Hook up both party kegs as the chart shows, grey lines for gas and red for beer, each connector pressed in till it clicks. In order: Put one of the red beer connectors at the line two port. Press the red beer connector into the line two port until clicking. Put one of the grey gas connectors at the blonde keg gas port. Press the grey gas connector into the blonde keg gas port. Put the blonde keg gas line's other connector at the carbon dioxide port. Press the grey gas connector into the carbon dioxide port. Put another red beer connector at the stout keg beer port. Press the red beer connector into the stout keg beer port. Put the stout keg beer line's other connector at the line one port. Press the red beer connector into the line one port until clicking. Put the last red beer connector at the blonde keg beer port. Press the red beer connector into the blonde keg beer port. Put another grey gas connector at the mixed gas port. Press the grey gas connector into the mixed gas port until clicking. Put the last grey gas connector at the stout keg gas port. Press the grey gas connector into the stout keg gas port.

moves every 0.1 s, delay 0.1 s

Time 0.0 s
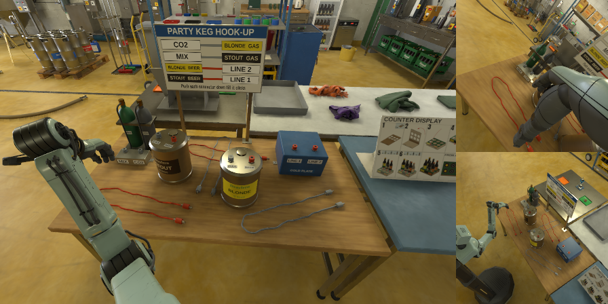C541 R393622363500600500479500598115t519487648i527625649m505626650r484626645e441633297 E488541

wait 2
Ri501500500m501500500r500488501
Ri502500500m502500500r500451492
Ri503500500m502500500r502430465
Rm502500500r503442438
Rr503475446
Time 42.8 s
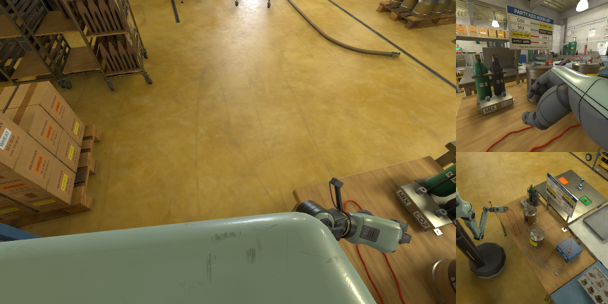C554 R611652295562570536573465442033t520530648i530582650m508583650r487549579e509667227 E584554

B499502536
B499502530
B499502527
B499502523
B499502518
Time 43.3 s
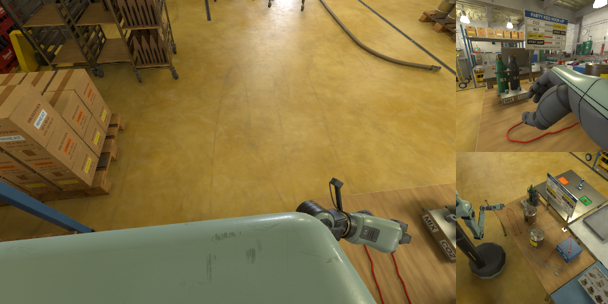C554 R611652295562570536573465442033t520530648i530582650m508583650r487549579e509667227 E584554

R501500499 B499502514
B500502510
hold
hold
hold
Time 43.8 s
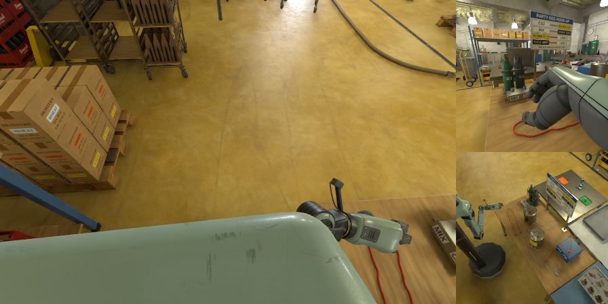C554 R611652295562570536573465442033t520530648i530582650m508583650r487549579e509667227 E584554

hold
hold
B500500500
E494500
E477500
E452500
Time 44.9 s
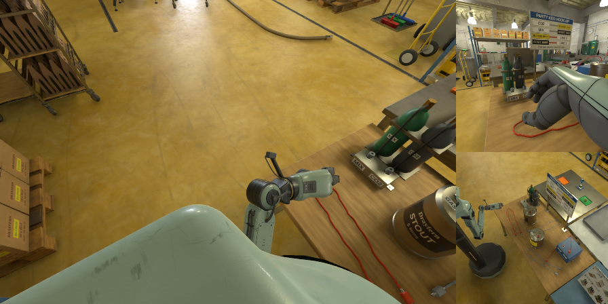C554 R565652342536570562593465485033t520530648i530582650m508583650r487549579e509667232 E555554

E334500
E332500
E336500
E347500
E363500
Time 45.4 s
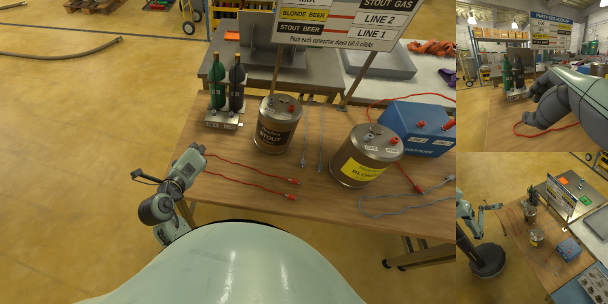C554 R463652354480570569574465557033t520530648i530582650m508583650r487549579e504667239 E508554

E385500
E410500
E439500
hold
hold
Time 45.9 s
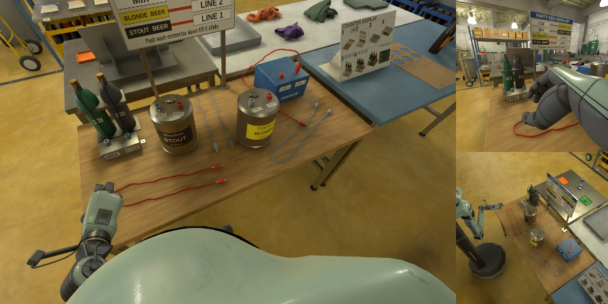C554 R397652309443570543526465590033t520530648i530582650m508583650r487549579e498667240 E472554

hold
hold
hold
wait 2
R506503508499502500500
R513506516499505500500
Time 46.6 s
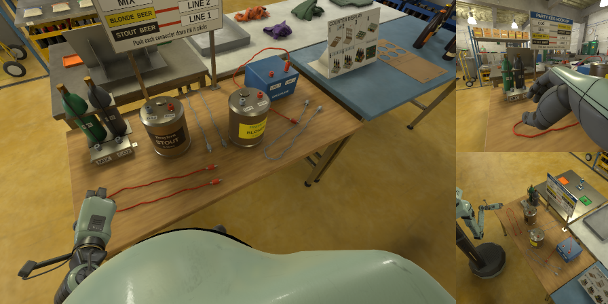C554 R395652306442570542523465591033t520530648i530582650m508582650r487549579e498667240 E470554

R520508523499507500500
R526510530498508500500
R532513536497511500500
R537515540497513500500
R540517542497513499500
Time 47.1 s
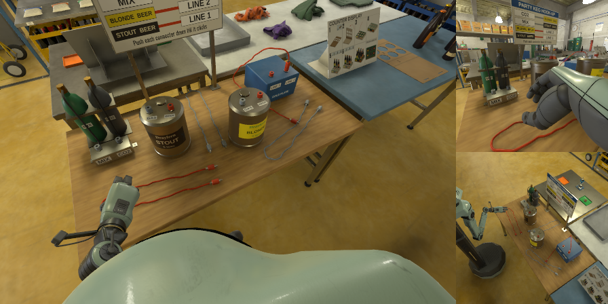C554 R409658323449572547538469587033t520530648i530582650m508583650r487549579e501667238 E470554

R541517542497514499500
R543516541497514500500
R544517540497514500500
R545517539497514500500
R545517538497514500500
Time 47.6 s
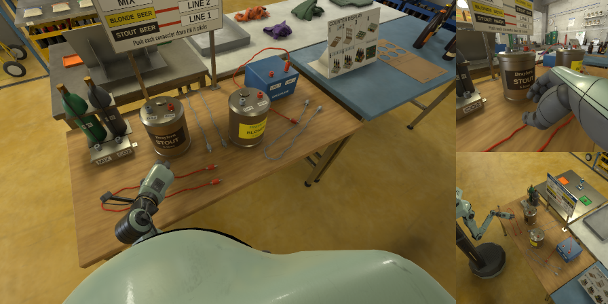C554 R433668346461575553558475577033t520530648i530582650m508583650r487549579e499667236 E470554

R545517538497513500500
R546517537497513500500
R548517535497513500500
R548517534497513500500
R548518533497512499500
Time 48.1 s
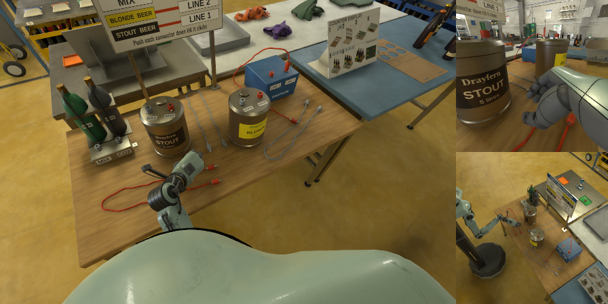C554 R456677364472578556574481565033t520530648i530582650m508583650r487549579e494667239 E470554

R545517531497511499500
R538515527498509500500
R530513523498508499500
R520511518498506499500
R510508515
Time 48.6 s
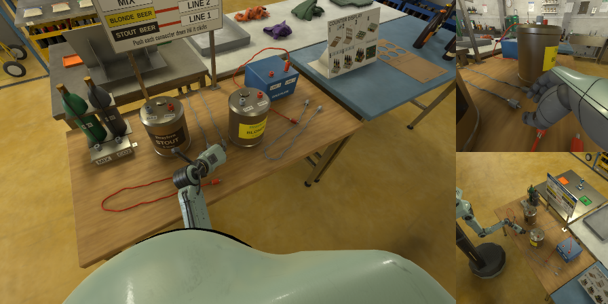C554 R481686381483582555585484550033t520530648i530582650m508583650r487549579e490667249 E470554

R503504508
R500500503
R500500500500501500500
hold
hold
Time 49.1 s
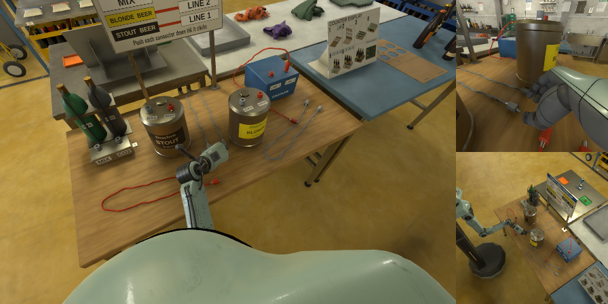C554 R482688384484582555586484549033t520530648i530582650m508583650r487549579e490666253 E470554

R497501506500499500500
R494502513
R491505519500498499500
R490507522500497499500
R491509520500497500500
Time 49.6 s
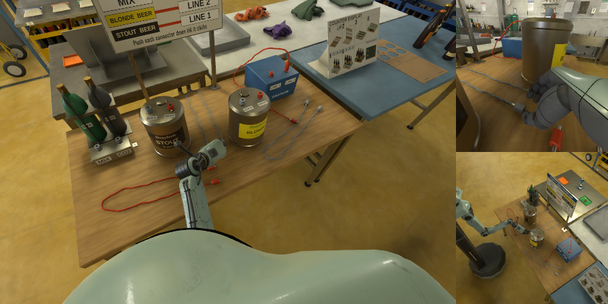C554 R479690390483582555585484551033t520530648i530582650m508583650r487549579e488665258 E470554

R493510515500497500500t500501500i500499500m500499500
R496510509t500502500
R498509504t500507499i500497499m500497499r500500498
R500505501t500499500i501500500m501500500r500500501
R500502500t500504499i500498499m500498499r500500499
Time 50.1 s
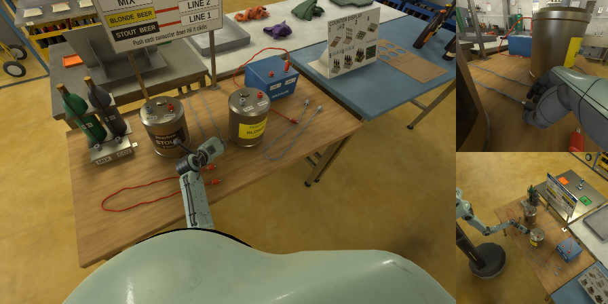C554 R477695396481582554583484554027t520534648i530580649m508581649r487549578e487664264 E470554

Rt500508498i500495499m500496499r500500497
Rt500509498i499495499
Rt500509498i499496499m500495499r500500496
Rt500505499r500500497
Rt500502500i500497500m500498500r500500497
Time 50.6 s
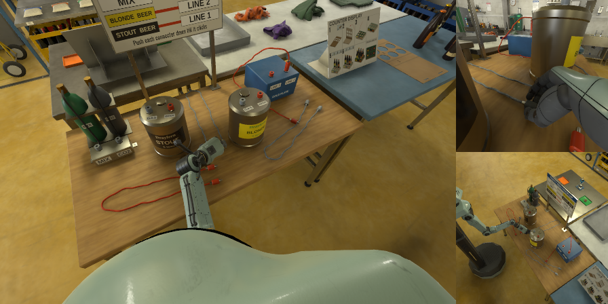C554 R477695396481582554583484553017t520541647i530577649m508576648r487549575e487664264 E470554

Rt500503500i500496500r500501497
Rm500498500r500501497
Rt501505499i500496499m500497499r500501497
Rt501506498i500496499r500501497
Ri500495499m500497499
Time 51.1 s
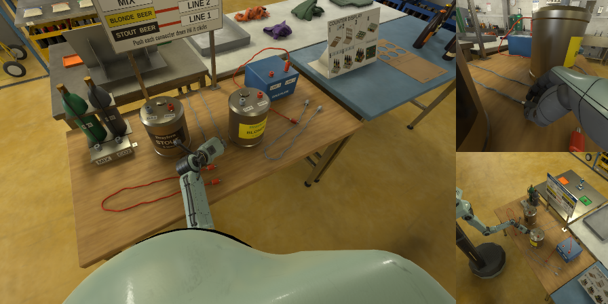C554 R477695396481582554583484553016t520540647i531576649m508575649r487550570e487664264 E470554

R501500500t501507498r500501498
R504499497500499500500i499495499m499496499r500501499
R508498493500497500500
R513499488500496500500t501507498
R518499484500495500500t501508498m500496499
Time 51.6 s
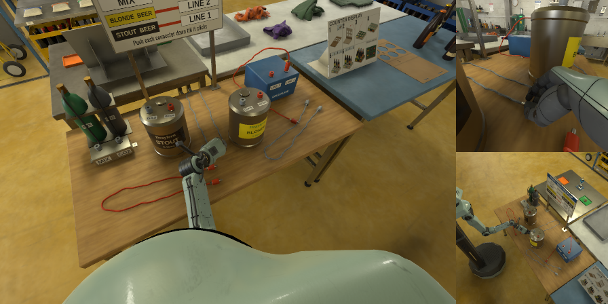C554 R478695395480582554582484555015t520540647i531574649m508575649r487551567e488665261 E470554

R522499481500493500500
R525499479500492500500t501509498i499496499m500495498
R526500478500492500500m500494498
R525500478500493500500t500509498i499496499
R522501481500494500500t500510497i500495499m500493497
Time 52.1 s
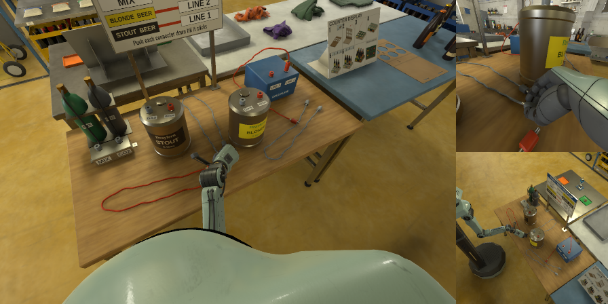C554 R490695384473582550574484566013t521542647i530573649m508575649r487551567e492667248 E470554

R518501485500495500500m500492497
R513502489500496500500t500511497
R509502492500497500500t500508498i499496499m500494498
R505501495t500503499i500499499m500498499
R501500498t500499500i500501500m499500500
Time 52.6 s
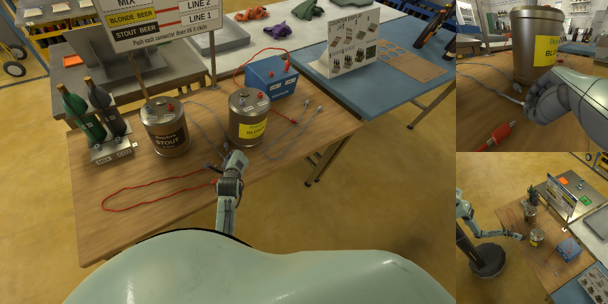C554 R499695376468582548567484572013t521541648i531572649m509575650r487551567e493667240 E470554

R500496500m500501500
R500491501i500501501m500501500
R500489501496502498500t500499500i500502500m500501500
R499490500492504495500t500497500i500503500m500503500
R499488500488506493500t499492500i500507500m500506500r500499503
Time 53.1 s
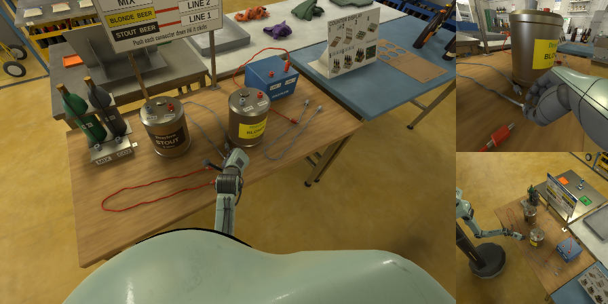C554 R499691376471585545568485572017t521540648i531575649m508577650r487551567e493667241 E470554

R499487500485507491500t499492501r500497507
R499485500483508490500t499494501i500505501r500497508
R500486500481510489500r500499507
R500487500479511488500t500498500r500500505
R499489500479510487500
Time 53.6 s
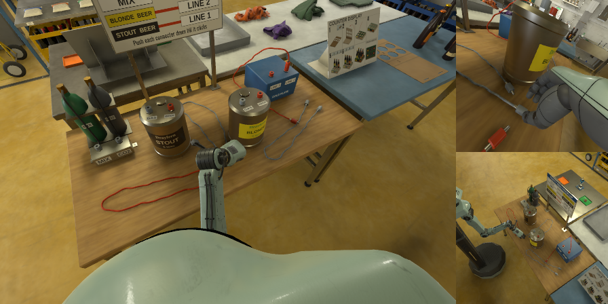C554 R500685374491597524576492564032t519531649i531582650m508582650r487548576e491665259 E470554

R499492500481509489500r500500502
R499495500483508491500
R500496500487506493500
R500497500491503495500
R500499500495502497500
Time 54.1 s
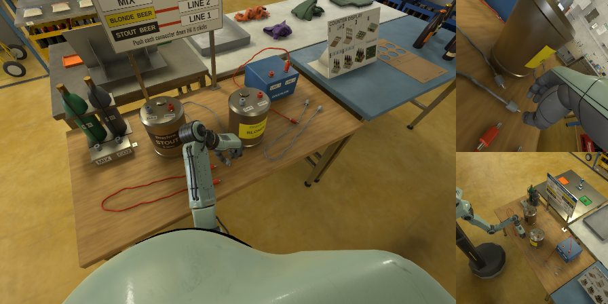C554 R501681373511599490585496553033t519530648i531582650m508582650r487548580e486659280 E470554

hold
hold
R498504504500499500500
R496510509
R495516510501498500500
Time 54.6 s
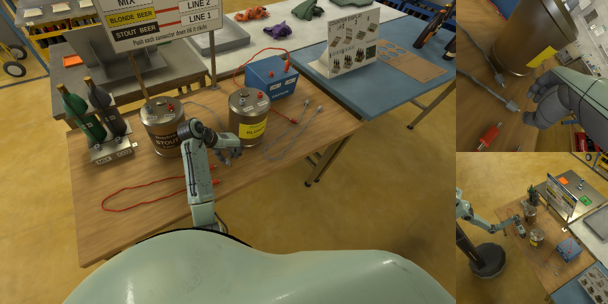C554 R501682373513598487585496552033t519530648i531582650m508582650r487548580e485658283 E470554

R496521509
R497522506
R498520503500499500500t500501500i500498500m500498500
R499516501t500503499i500497499
R500511501t501510498i499494498m500496498r500500498
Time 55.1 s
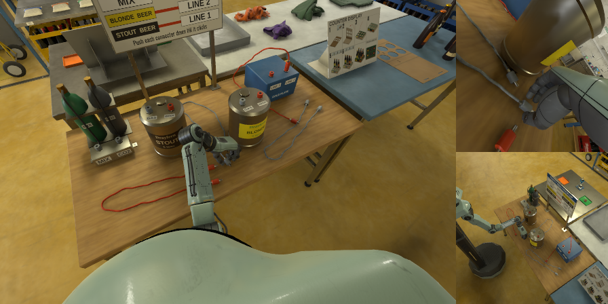C554 R499693377513598487584496554032t519530648i531581650m508581650r487548580e484658283 E470554

R500505500t500501500i500499500m500499500r500500501
Ri500502501m500501501r500500501
Rt499495501r500500501
Rt500499501i500499500m500499500
Rt500503501i500495500m500495500
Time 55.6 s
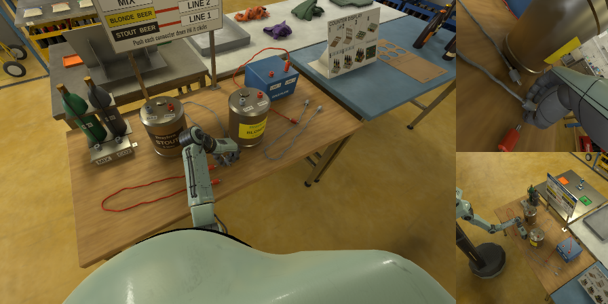C554 R499695377513598487584495554029t519532648i531580650m508581650r487548580e484658282 E470554

Rt500504500m500494500
Rt500506500i500495500m500495500
Rt500506500i500494500m500494500
Rm500494500
Rt501505499i500497499m500498499
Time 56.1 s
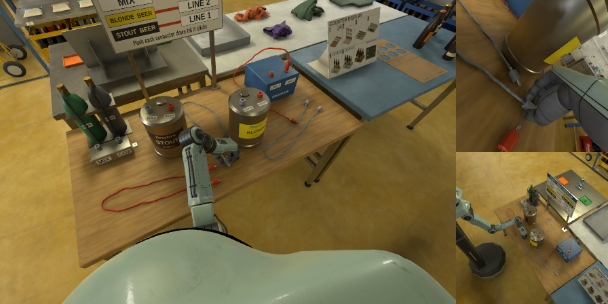C554 R499695377513598487584496554018t519536649i531574650m508574650r487548580e484658282 E470554

Rt502515495i499494497m499495496r500500497
Rt503524492i498490496m499490495r500500496
Rt503526491i498488496m499488495
Ri498487496r500500497
Rr500500497
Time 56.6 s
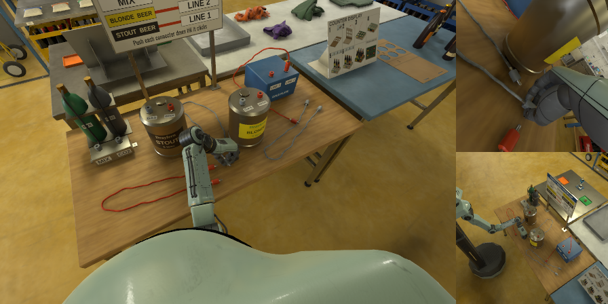C554 R499695377513598487584496554015t519538649i531573650m508573650r487548576e484658282 E470554

Rr500500497
Rr500501497
Rr500501497
R500499500
R498491501502501501500r500501497
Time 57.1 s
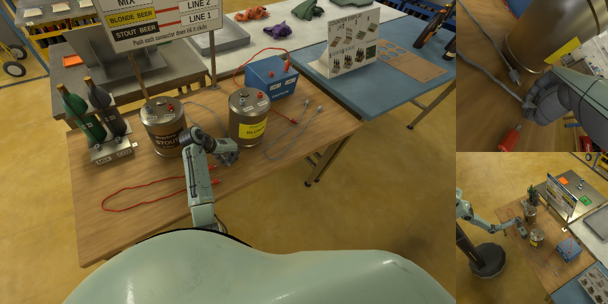C554 R499695377513598487584495554015t519538649i531572650m508572650r487549571e484658282 E470554

R497480503504502501500
R495469504506503500500
R493461506509504500500t502525491r500501498
R490454509513505501500
R488449512516507502500
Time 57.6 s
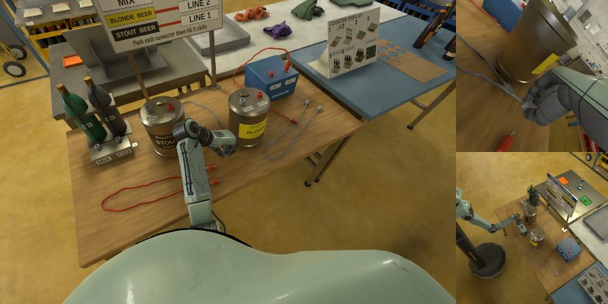C554 R496680380512599499587490549015t519538649i531572650m508573650r487551568e483657284 E470554

R486447517519509502500
R486448521521510502500
R488451524524511502500
R491453526525512502500
R494456530526511502500
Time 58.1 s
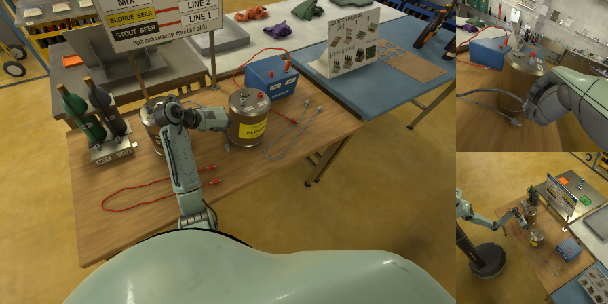C554 R489651393512592537594478525015t519538649i531572650m508573650r487551567e478653290 E470554

R499460534526511502500
R505463538525511502500
R511466541525511502500
R517471542526512502500
R522475541526512502500
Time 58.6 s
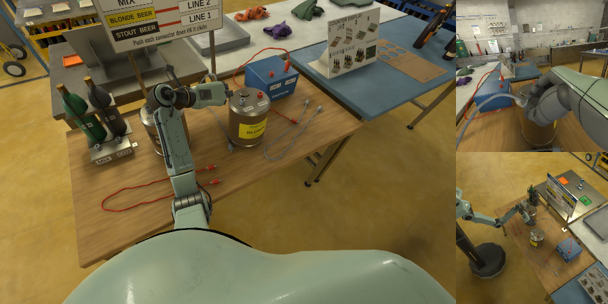C554 R492629415521566572597478492015t519538649i531572650m508573650r487551567e473645301 E470554

R526480539526511502500
R528483536527511502500
R532485532526511502500
R536486526524510502500
R534490502516507501500
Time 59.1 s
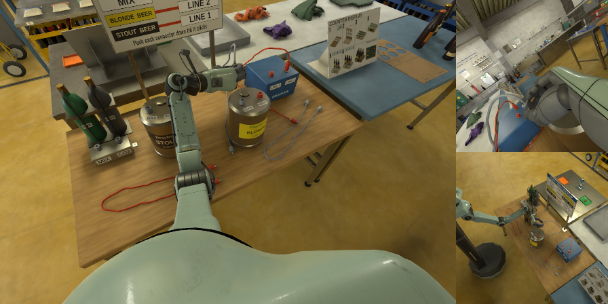C554 R508617436537527589593493464015t519538649i531572650m508573650r487551567e475634314 E470554

R529493475507503501500
R520497458
R510500452
R503503452500501499500
R500504458
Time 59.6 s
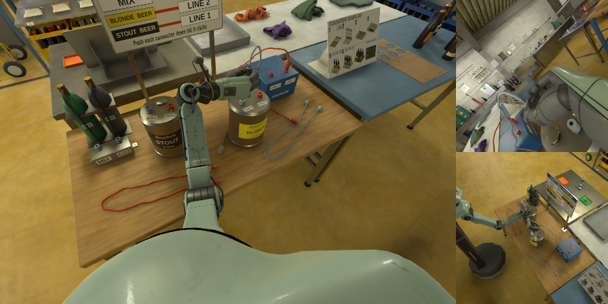C554 R519614419540518590591498460015t519538649i531572650m508573650r487551567e481643305 E470554

R500504466
R500503474
R500502483
R500501493
hold
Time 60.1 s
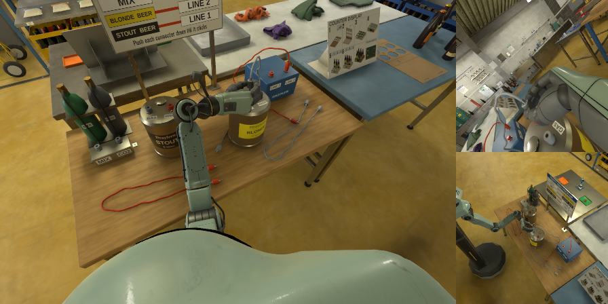C554 R519615405541518590591498459015t519538649i531572650m508573650r487551567e482653292 E470554

hold
Rt504525491i498486495
R499500499
hold
hold
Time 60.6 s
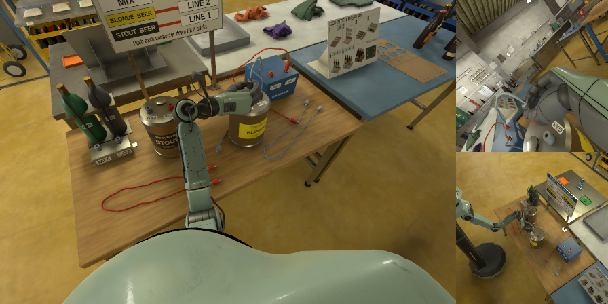C554 R519615404541518589591497459015t519538649i531572650m508573650r487551567e482653292 E470554

R496503503
R492507506501500501500
R489511507501500502500
R489514507500500502500
R492516506
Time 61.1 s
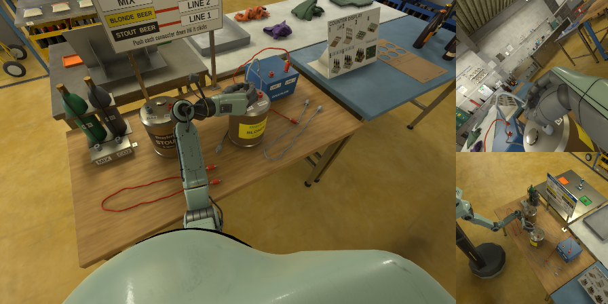C554 R516618406541518590591499459015t519538649i531572650m508573650r487551567e481652293 E470554

R495516504500500501500
R497514501
R498511500
R500508500
R500507500
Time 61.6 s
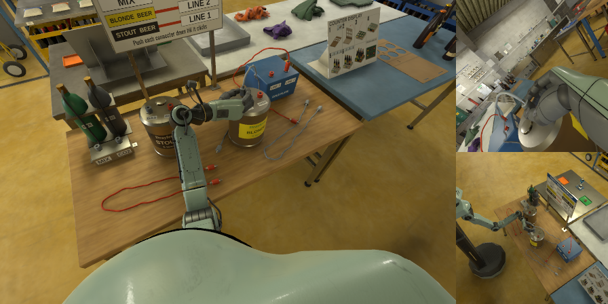C554 R513626408541519589591501458015t519538649i531572650m508573650r487551567e480652292 E470554

R500506500
R500506500
R500505499
R500504499
R500504500
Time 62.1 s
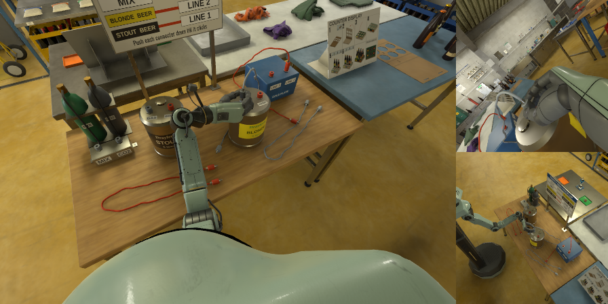C554 R513629408541518589591501458015t520538649i532572650m508572650r487551567e480653291 E470554

hold
hold
R500505500
R500506500
hold
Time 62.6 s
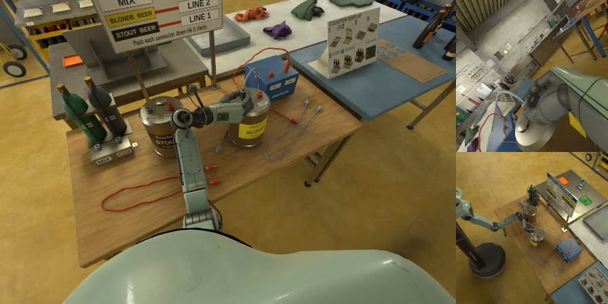C554 R513630408541518590591501458015t522539649i532573650m508572650r487551567e481653291 E470554

R499506501t500525491i496485494
hold
hold
hold
Rt498524491
R499505501
